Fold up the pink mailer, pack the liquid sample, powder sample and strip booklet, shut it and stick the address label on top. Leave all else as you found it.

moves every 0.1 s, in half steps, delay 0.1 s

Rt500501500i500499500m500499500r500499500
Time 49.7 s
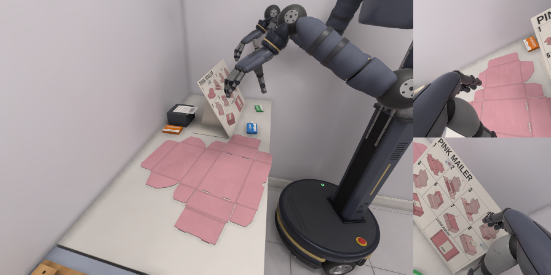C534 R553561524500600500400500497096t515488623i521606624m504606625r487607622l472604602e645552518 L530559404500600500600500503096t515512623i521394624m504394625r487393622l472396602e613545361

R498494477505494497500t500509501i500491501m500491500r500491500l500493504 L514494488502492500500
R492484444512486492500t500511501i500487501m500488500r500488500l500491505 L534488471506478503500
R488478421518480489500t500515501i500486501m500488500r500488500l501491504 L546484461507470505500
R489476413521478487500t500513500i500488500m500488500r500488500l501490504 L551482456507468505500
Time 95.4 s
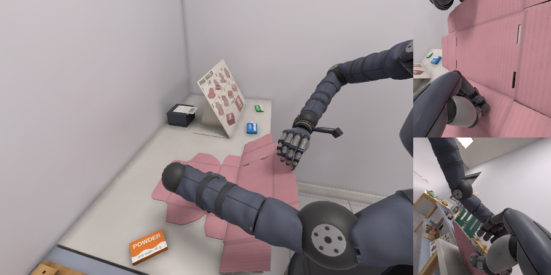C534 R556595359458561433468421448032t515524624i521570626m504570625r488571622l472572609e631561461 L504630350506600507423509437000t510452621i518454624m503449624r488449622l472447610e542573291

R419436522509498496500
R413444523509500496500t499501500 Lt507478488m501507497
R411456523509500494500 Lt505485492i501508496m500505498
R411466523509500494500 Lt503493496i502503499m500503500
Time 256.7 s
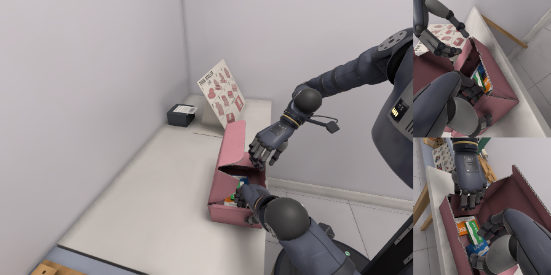C534 R542605365485599500412487455034t515523624i521571625m504571625r487572622l473574609e600585446 L523620334466592518479511403023t515471623i521432625m504434625r488438621l473437609e574600240

R497508483498534489500
R497508483498534489500
R497508483498532489500e468520452
R495508485500532488500
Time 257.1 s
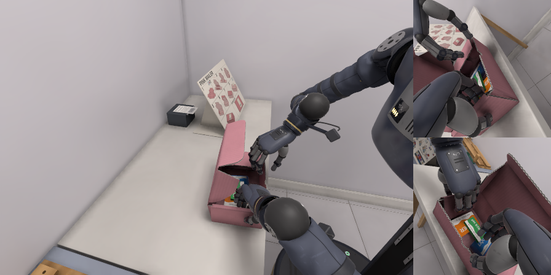C534 R542606361493600501402494479034t515523624i521571625m504572625r487572622l473574609e594591435 L523620334466592518479511403023t515471623i521432625m504434625r488438621l473437609e574600240

R494508487500534488500
R495508485498534489500 Lt501499500
R495510483498532489500
R494522487500528490500
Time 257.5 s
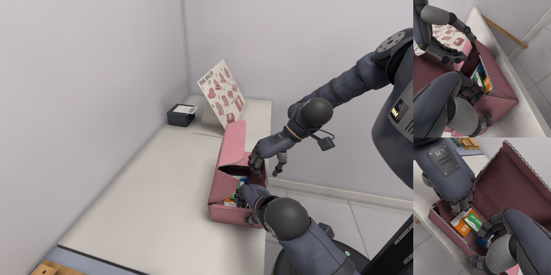C534 R541608358502600500400502504034t515523624i521571625m504572625r487572622l473574609e589595424 L523620334466592518479511403023t515471623i521432625m504434625r488438621l473437609e574600240

R492538490499524492500
R491552496499514496500 L500506498
R490556498
R494540501500502500500
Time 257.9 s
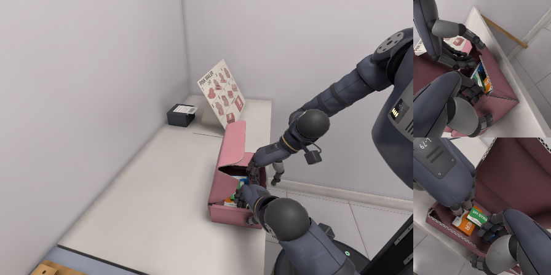C534 R540617356507600499402507518034t515523624i521571625m504572625r487572622l473574609e592599421 L523620334466592518479511403023t516472623i521432625m504434625r488438621l473437609e574600240

hold
R500502500 Lt500498500
hold
Rt500502500i500498500m500498500r500498500l500498500
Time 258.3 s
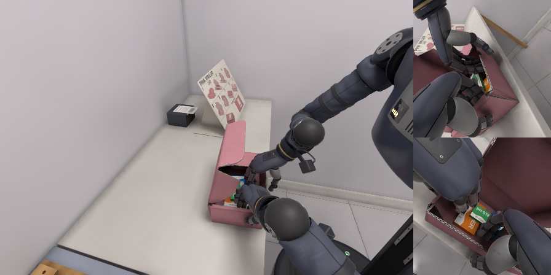C534 R539620356507600499402507519034t515523624i521571625m504572625r487572622l473574609e593599421 L523620334466592518479511403023t515472624i521433625m504435625r488438621l473437609e574600240

R497500495500502500500t500505500i500496500m500495500r500495500l500495500
R492500490500504500500i500496500r500495500
R491500494500504500500t500504500i500496500m500495500r500495500l500495500
R492498501t500504500i500496500m500495500r500495500l500495500
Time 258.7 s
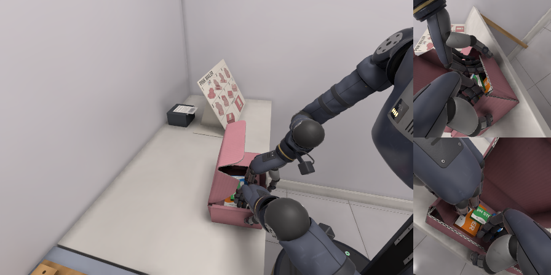C534 R538620355507600498403507521024t516527624i521567625m504566625r487566622l473569609e592599419 L523620334466592518479511403023t515472624i521433625m504435625r488438621l473437609e574600240

R495500503i500496500m500495500r500495500l500495500
R498500502t499499500i500495500m500495500r500495500l500495500
Ri500495500m500495500r500495500l500495500
Ri500495500m500495500r500495500l500495500
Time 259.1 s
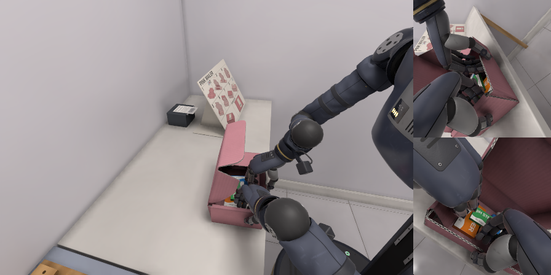C534 R537620356507600498403507521019t515527625i521561625m504560625r487560622l473563609e592599419 L523620334466592518479511403023t515472624i521433625m504435625r488438621l473437609e574600240

Ri500495500m500495500r500495500l500495500
Ri500495500m500495500r500495500l500495500
Ri500495500m500495500r500495500l500495500
Ri500495500m500495500r500495500l500495500
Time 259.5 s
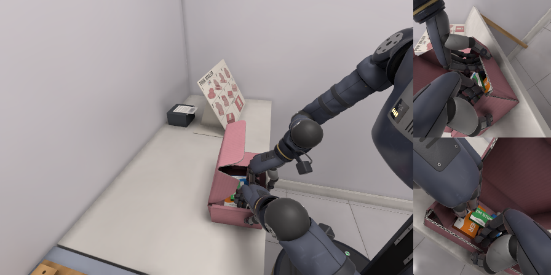C534 R537620356507600498403507521013t515527624i521555626m504554625r487554622l473556609e592599419 L523620334466592518479511403023t515472624i521433625m504435625r488438621l473437609e574600240

Rt500504500i500499500m500500499r500495500l500495500
Rt501509498i500498498m500500499 Li500503500
Rt501515496i500496497m500499498
Rt502518495i500494497m500497499
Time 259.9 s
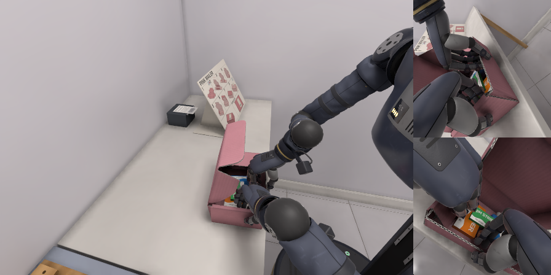C534 R538620356507600498403507521005t515532624i521551624m504552624r487549622l473552609e592599419 L523621334466592518479511403023t515472624i521433625m504435625r488438621l473437609e574600240

Lt501497499
Rt502514496i500496499m500497500r501497498l500499500
Rt502516495i499495499m500497499r501496498l500498500
R496500501500500498500t503525490i499490496m501494497r501495498
R496500501499500492500t504528488i499489495m501494497
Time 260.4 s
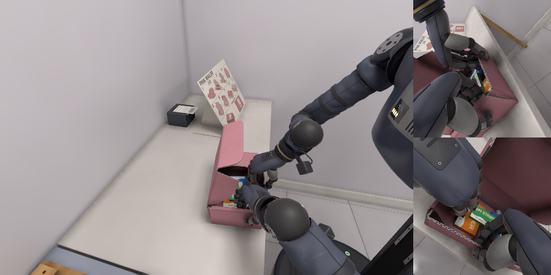C534 R538620356507600498403507521000t515535623i521548623m504550624r488550622l473550609e592599419 L523621334466592518479511403023t515472623i521432625m504435625r488438621l473437609e574600240

R492500501497502483500t504529487i499487495m501492497l500499500e483492493
R489500502494502475500t504529487
R487502502493500468500t504530486i498488494m500493497e469484490
R489504502495500462500e460476495
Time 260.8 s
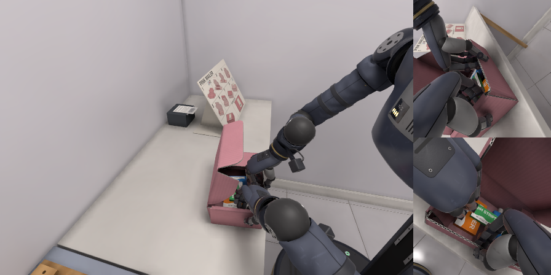C534 R537620356521598496405521521000t514535624i518547624m505549625r487549622l473549609e587597418 L523621334466592518479511403023t515472623i521432625m504435625r488438621l473437609e574600240

R491502503495500462500i500487493m500493496e460470499
R491502503494500466500e463470502
R494502501496502479500e475480502
R496500501498502489500
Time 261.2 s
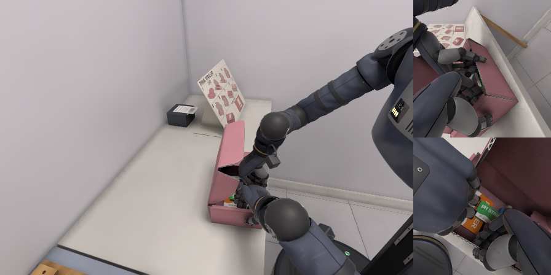C534 R536620356544590492413544519000t516534624i523547624m505550625r488549622l473549609e580592418 L523621334466592518479511403023t515471623i521433625m504435625r488438621l473437609e574600240

Ri497488494
hold
Li500504499
L498508502498498498500t501493499i500506499m500502500r500501500
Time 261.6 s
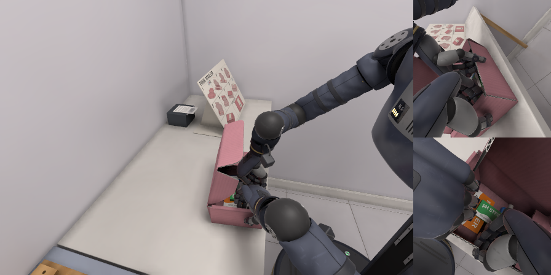C534 R536620356545589492413546519000t515534624i519548624m505550625r488549622l473549609e580591418 L523621334466592518479511403023t515471623i521433625m504435625r488438621l473437609e574600240

L496510501497494495500t501492499
L494514499495494495500t501491498i500506499m500502499l499501500
Ri501486493m500491495r500497499 L492520497494498499500i500506499r500501500
L491524494
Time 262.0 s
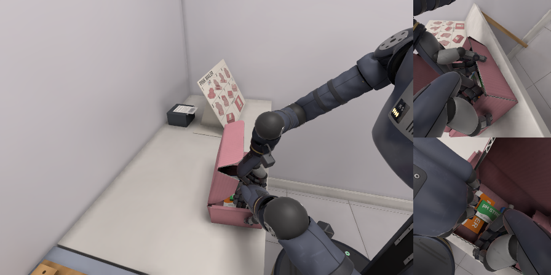C534 R536620356545589492413545519000t515534623i518548624m504551625r487549622l473549609e580591418 L523621334468594516482510402020t515470623i521434625m504435625r488438621l473437609e573600241

L489526492496500499500m500502500
L489528492
L489530492494498499500
L489528492
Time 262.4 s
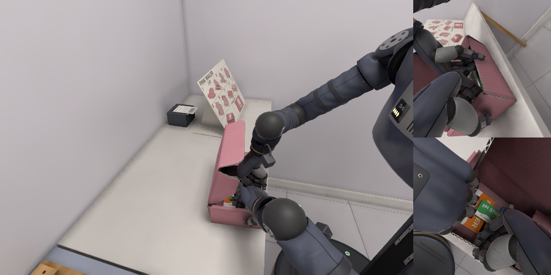C534 R536620356544589492413545519000t515534624i522548624m503551625r487549622l473549609e580591418 L523623333468593516481510402021t515469623i521432625m504434625r488438622l472438609e573600241

hold
L492524490494500499500
hold
Rt502530487m502490495r501496498 L489524492
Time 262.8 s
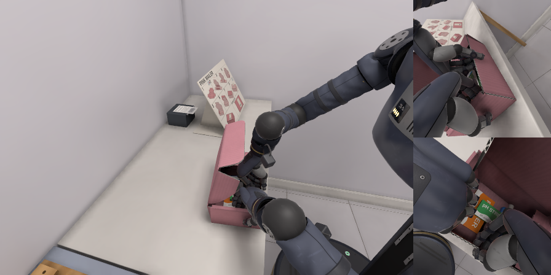C534 R536620356544589492413545519000t515534624i522548624m503551625r487549622l473549609e580591418 L522623333467593515481509402022t515469623i521432626m504434625r488437622l472438609e573600241

R496500499499508496500 L485524493494504499500
R494500499499514496500e494494501 L478524496494512499500
R494500499499520496500e487486504 L472522499496518497500
R494500499499526496500e487484506 L469520503496522497500
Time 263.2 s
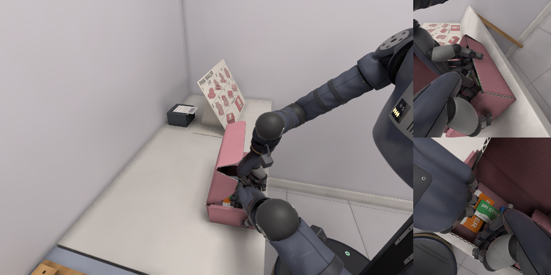C534 R535620355543589488415545526000t516534624i522548624m505551625r487550622l473549609e579590418 L520623334469593517473509404022t516470623i521432626m504434625r488438622l472438609e569599241

R496500499499528494500e487484506 L466520506496526499500
R496500501499530494500e485484505 L466520510496528501500
R494500501499530496500e486484508 L465520512496526499500
R494500501497530495500e486482508 L465518512496524499500
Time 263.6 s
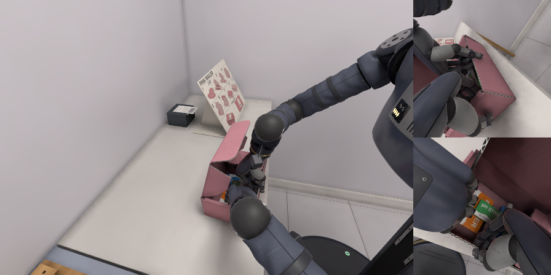C534 R534620354540589480422545543000t516534624i522548624m505551625r487550622l473549609e576587420 L515624336473593523454508412022t516470623i521432626m504434625r488438622l472438609e561597245

R494500501497526495500 L470518511496522499500
R496500501497522495500e493490503 L474518510498520502500
R498500502497514495500m500489494 L481518507498512502500
hold
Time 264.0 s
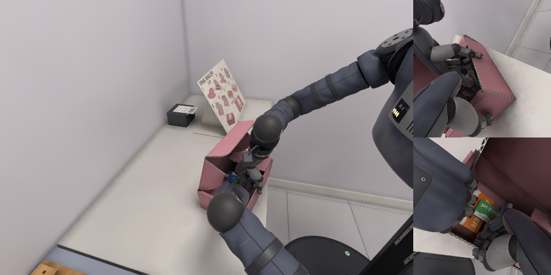C534 R532620354537589474429545554000t516534624i522548624m506550625r487550622l473549609e574584420 L511624339476593527442508419023t516470623i521432626m504434625r488438622l472438609e555595250

hold
Rt501526489i498488494r501496499 L492520499
Rt500511497i499495498m498495498r500498499 L492524499
R502498500t500499500i501500500m499500500r500501500e497496504
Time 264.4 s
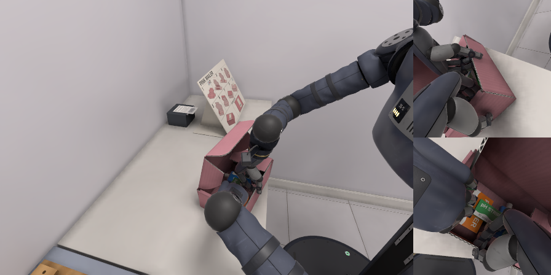C534 R532620354537589474429545554001t516534624i519548624m508551625r487550623l473549609e574584420 L511624339476593527442508419023t516470623i521432626m504434625r488438622l472438609e555595250

R504496501498500498500t500498500i502502500m500502500r500502500l500502500e494488509
R507486497504496509500t500498500i501503500m501503500r500503500l500504500e485476514
R511472494512492523500t500497500i501503500m501504500r500504500l500505500e477462514
R514454490515486527500t499491500i501519502m500511500r500517500l499517501e465444512
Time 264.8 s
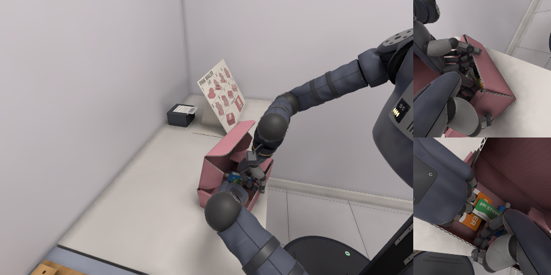C534 R534617354530593479424537554008t516530624i522551624m509554625r487554623l473552609e571579423 L511624339476593527442508419023t516471623i521432626m504434625r488438622l472438609e555595250

R516438489515484527500t499482499i500520501m499519500r500519500l499520501e456426508
R518422491514480523500t499488500i499515500m498515500r501515499e448406507
R517410495511476516500t500496500i499510499m498512500r501509499l501508499e450386509
R508404501505470505500m497505500l500507499e464370522
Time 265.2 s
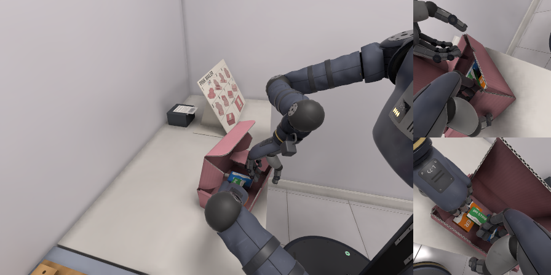C534 R538601352514599492412516545041t515516624i522571625m507572625r487573622l472572610e560559425 L511624339476593527442508419023t516471623i521432626m504434625r488438622l472438609e555596250

R501400506499466496500l500506499e483360538
R496400509496464491500m498501500r500501500e501370539
R494402511496464491500e513402541
R487408514493464493500e524436539 Le502502502
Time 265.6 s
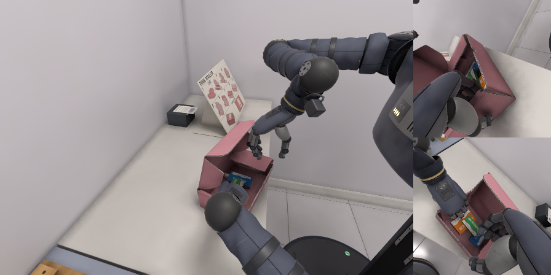C534 R539579354519598495404520520042t515518624i522575625m504575625r488575622l472578609e559533432 L511624339476593527442508419023t516471623i521432626m504434625r488438622l472438609e555595250

R478418518493464495500
R467432527492464497500
R456446533492464501500
R444462539489464502500
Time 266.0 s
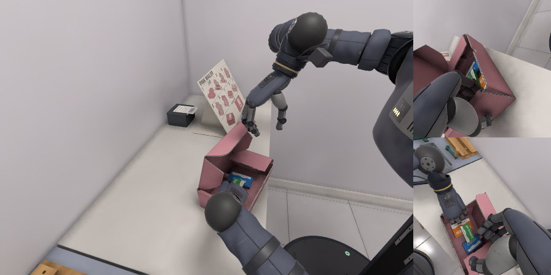C534 R533563359522597496403522493042t515518624i522575625m504575625r488575622l472578609e566527441 L511624339476593527442508419023t516471623i521432626m504434625r488438622l472438609e555595250

R433476543487464504500e530534538
R426488548487466506500
R422496551486468508500
R420498551486468510500
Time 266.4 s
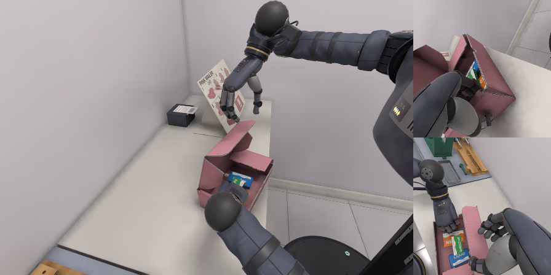C534 R519559369520598492407516466042t515518624i522575625m504575625r488575622l472578609e571534447 L511624339476593527442508419023t516471623i521432626m504434625r488438622l472438609e555595250

R420500551486466510500
R420506549484466507500
R423514545484468507500
R429526536484468509500
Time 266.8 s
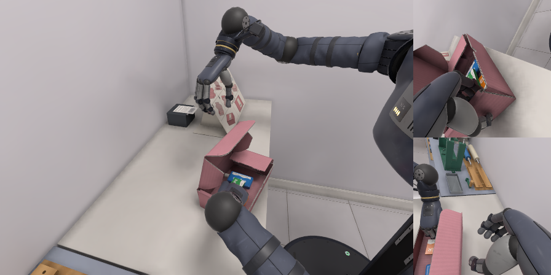C534 R503560379517597485418505443042t515518624i522575625m504575625r488575622l472578609e572540447 L511624339476593527442508419023t516471623i521432626m504434625r488438622l472438609e555595250

R436540527482470509500
R444560516478472508500
R454580506478472508500
R465596494479474506500
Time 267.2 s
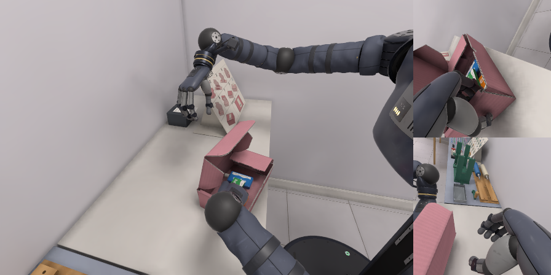C534 R491572383515595473433490427042t515518624i522575625m504575625r488575622l472578609e569550441 L511624339476593527442508419023t516471623i521432626m504434625r488438622l472438609e555595250

R473604483479478504500
R477606480477480504500e489556457
R482606478479480504500e485548450
R486602477481484505500e483544446
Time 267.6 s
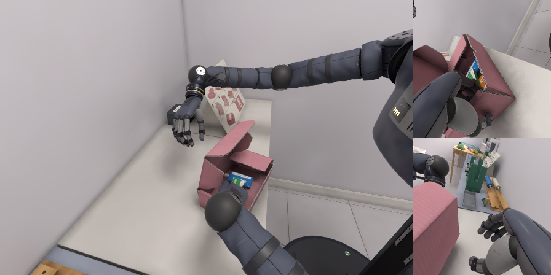C534 R487594378518590460446475420042t515518624i522575625m504575625r488575622l472578609e565562431 L511624339476593527442508419023t516471623i521432626m504434625r488438622l472438609e555596250

R492596474485486503500e484536444
R501586474491492503500e491528462
R507574471496496501500
R513568472
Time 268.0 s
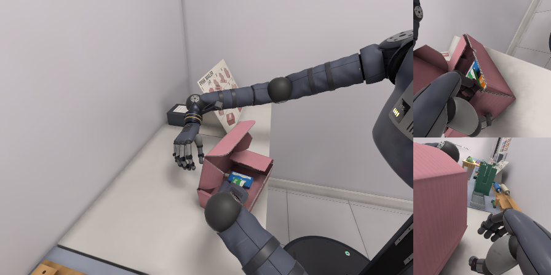C534 R488612372519587454452468418042t515518624i522575625m504575625r488575622l472578609e564569422 L511624339476593527442508419023t516471623i521432626m504434625r488438622l472438609e555596250

R513560472
R507538483
hold
hold
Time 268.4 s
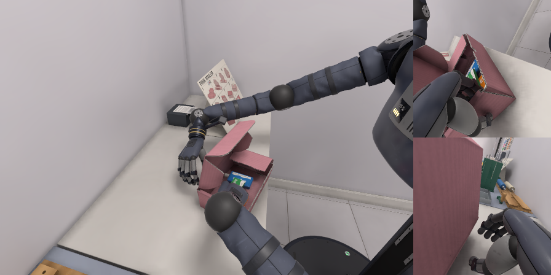C534 R490620368519587454452468418042t515518624i522575625m504575625r488575622l472578609e566574420 L511624339476593527442508419023t516471623i521432626m504434625r488438622l472438609e555596250

hold
hold
R496504499
R494506499
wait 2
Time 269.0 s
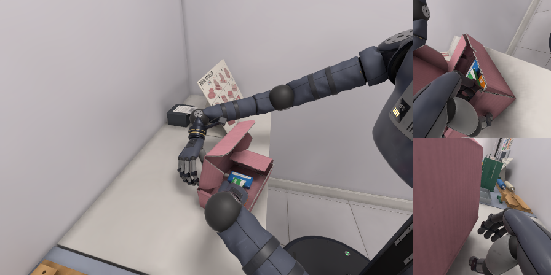C534 R490620368519587454452468418042t515518624i522575625m504575625r488575622l472578609e565574420 L511624339476593527442508419023t516471623i521432626m504434625r488438622l472438609e555596250

hold
L499506496494494499500t500494499i500506499m500503500
L501494494494488501500t500498500i500502500m500501500r500501500
L502494488495482503500t501500500i500499500m500499500r500499500l500499500
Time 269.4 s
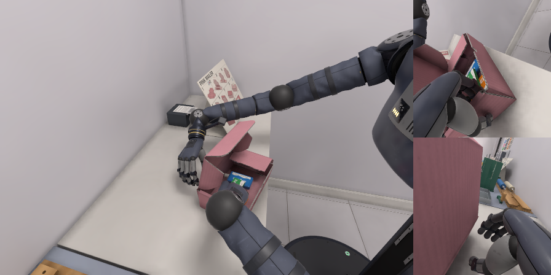C534 R489621368519587454452468418042t515518624i522575625m504575625r488575622l472578609e565574420 L511624339475594524445506417025t516473624i521432626m504434625r488438622l472438609e555595249

L503496484497476506500t500501500i500497500m500497500r500498500l500497500
L507498483497470508500t500501499i500496500m500496500r500496500l500496500
L511500486497466508500t500503500i500496500m500496500r500496500l500495500
L514502492495464507500t500513500i500489500m500487500r501488499l501486500
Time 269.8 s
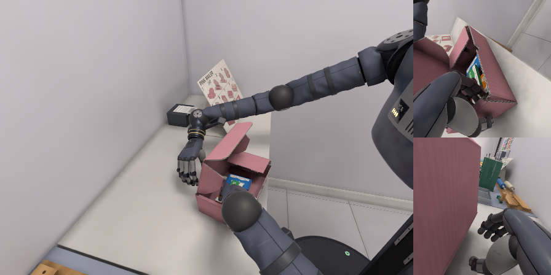C534 R489620368519587454452468418042t515518624i522575625m504575625r488575622l472578609e565574420 L512623335466593515464502407032t516475624i521428626m504429625r487433622l472433609e561596244

L517502497495464507500t500516500m501487499r500481499l499483500
L520500502495464507500t500511500m501487499r501482498l500486500e539524511
L520500504495462505500t500504500m500496499r500492500
L519500506495462505500m500501500r500501500
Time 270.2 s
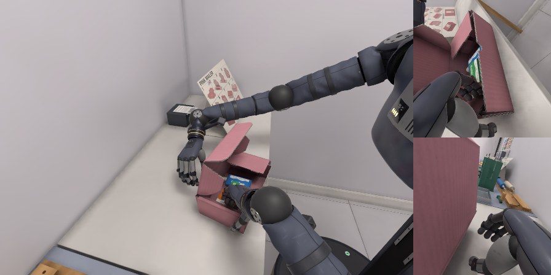C534 R489620368519587454452468418042t515518624i522575625m504575625r488575622l472578609e565573420 L515623334460592501491497400058t515489624i521418626m504415625r488414621l472416609e569601246

L519502506495464505500m500503501
L519502507493466503500
L517502509494466501500t500498500
L515500509494466499500t500498501m500502500
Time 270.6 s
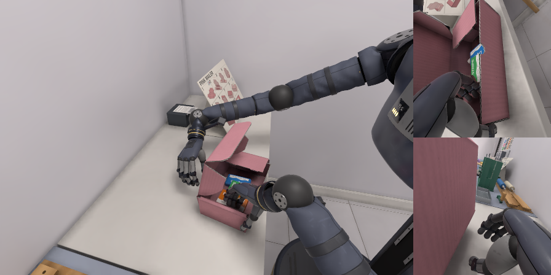C534 R489620368519587454452468418042t515518624i522575625m504575625r488575622l472578609e565573420 L519623335460591487518494402058t515490624i521418626m504417626r488417621l472416609e575606253

L513500508496470499500
L509500506498482500500t500498501m500503500
L504500503498494500500t500498500m500501500r500503500l500502500
R500500500 Lt500495499i500502499m500502499r500505500l500505500
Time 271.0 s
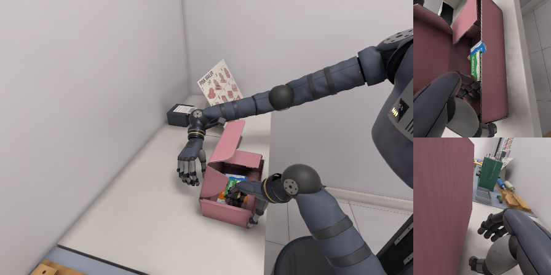C534 R489620368519587454452468418042t515518624i522575625m504575625r488575622l472578609e565573420 L521623336463591480531492405057t515489625i521418626m504417626r488417621l472416609e578609259

Lt501490499i500505499m500503499r500502500
Lt501490499
Lt500493500i500504500m500503500r500501500l500501500
Lt499497500m500504500l500504500
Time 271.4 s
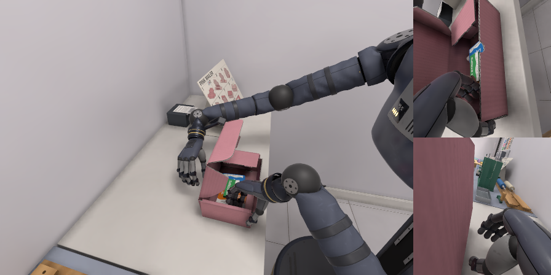C534 R489620368519587454452468418042t515518624i522575625m504575625r488575622l472578609e565573420 L521623336463590480531492405047t516483624i521423625m504418625r488418621l472421609e578609259

L501502496t500499500i500501500m500502500l500502500
L504502491500496500500t500501500i500498500m500500499r500499500l500499500
L506502487498494500500t500502500i500496500m500498500r500498500l500496500
L506502489498492500500t500504500i500495500m500497500r500497500l500495500
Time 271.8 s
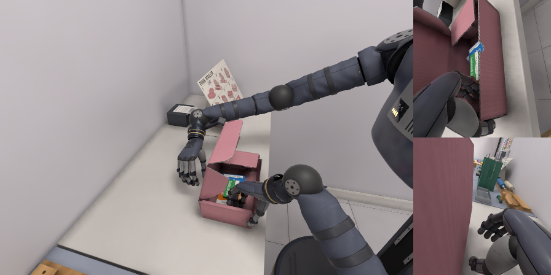C534 R489620368519587454452468418042t515518624i522575625m504575625r488575622l472578609e565573420 L522623334463590479533491406049t515483624i521422625m504417625r488417621l473421609e579609258

L507504497500486498500t500505500i500495500m500496500r500496500l500495500
L506502503500480498500t500510500i500491500m500492500r500492500l500490500
L505502507501478496500t500513500i500489500m500487500r500488500l500490499
L504502511503478496500m500492500
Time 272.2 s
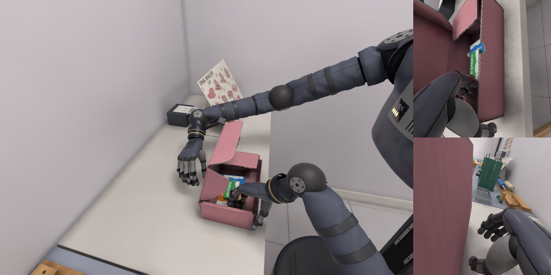C534 R489620368519587454452468418042t515518624i522575625m504575625r488575622l472578609e565573420 L523624335467591475545491411068t515493624i521412625m504408625r488407621l472410609e582611262

L504502511503476496500m500498500r500492500l500496499
L504500511501476496500i500498500
L504500509501478496500m500502500r500501500
L504502509500480498500i500498500m500503500r500506500e502506525
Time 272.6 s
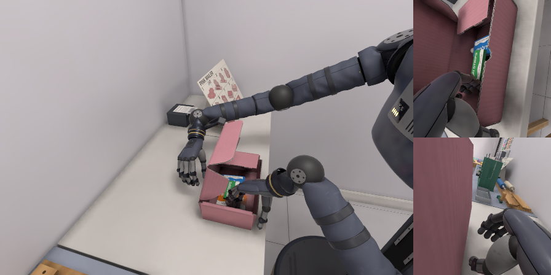C534 R489620368519587454452468418042t515518624i522575625m504575625r488575622l472578609e565573420 L524624337475592471559491420078t515499624i521408625m504405625r488400621l473407608e584613269

L503502507500484500500r500506500e498502514
Lr500505500
Lr500505501
hold
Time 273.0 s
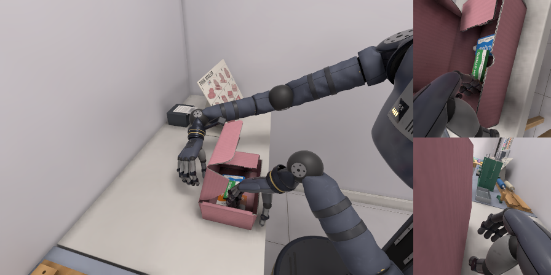C534 R489620368519587454452468418042t515518624i522575625m504575625r488575622l472578609e565573420 L525624338477592470565492424077t515499624i521407625m504407625r488405621l473407608e584613271

Lr499504501
hold
Li501499500r499503500
Li501499501
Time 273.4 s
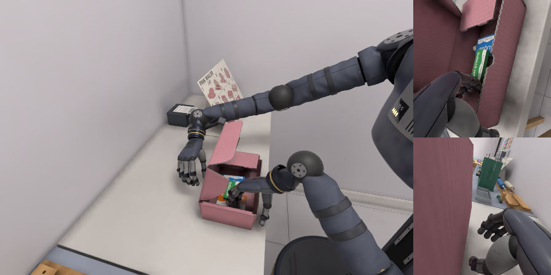C534 R489620368519587454452468418042t515518624i522575625m504575625r488575622l472578609e565573420 L525624338476592470565492424077t515499624i521407625m504407625r487407622l473407608e584613271

R500502498499496504500t500493500i499507500m500507500r500508500l501505500 L496502501t500492500i500508500m500507500r500507500l500507501
R499504494498490514500t500490500i499510500m500510500r500511500l500510500 L490502508500502498500t500488500i500512500m500512500r500512500l500510501e482498501
R498508489494484521500m500509500 L486502512500504498500m500511500l500505501e470494499
R498510489493482525500 L488502510t500495500i500505500m500505500r500505500l499501499e472494497
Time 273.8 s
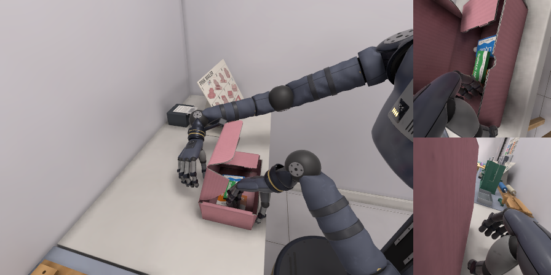C534 R489621367515587454461462416059t515510624i521584625m504584625r488585622l472587609e564574418 L523624339476592470563491423060t515492624i521417625m504417625r487416622l473416610e580613271

R500510488495484526500 L492502509t500497500i501500500m500499500r500506500l499503499e480494498
R502510486496484524500 L497502506t500493500i500501500m500499500
R506510487494488519500 Lt500488500i500503500l500503500
R510508488496494509500 Lt500487500m500501500
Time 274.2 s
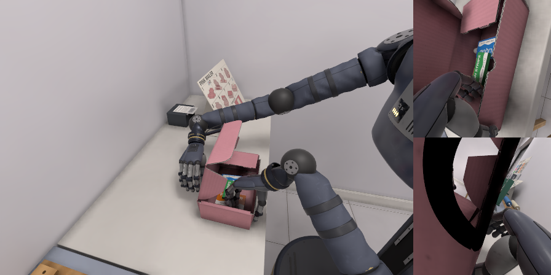C534 R489623364505587451478453414062t515508624i521585625m504585625r488586622l472588609e564575415 L522624340476593470563492423057t515491624i520419625m504417625r488419622l472419609e578612271

R514506492500498502500 Lt500487499i500505500m500503500r500504500l500502500
R513502494 Lt500488499i500506500m500504500r500505500l500504500
R513502496 Lt500491499m500504500r500506500l500505500
R513502496 Lt500494499i501502500
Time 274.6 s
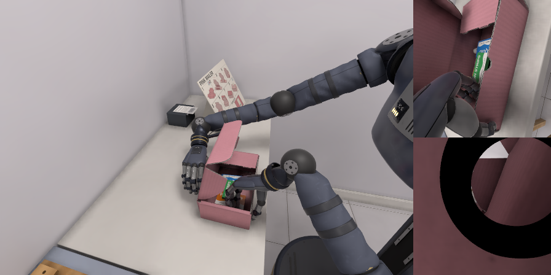C534 R492624363504587451479453414062t515508624i519585625m504585625r488586622l472588609e567578417 L522624340476593470563491423048t516486625i520425625m504421625r488422622l472423609e578612271

R511502496i502501501 Lt500496500i501499500r500504499
Lt500497500
Ri503500501 Lt500498500i500498500m500499500
hold
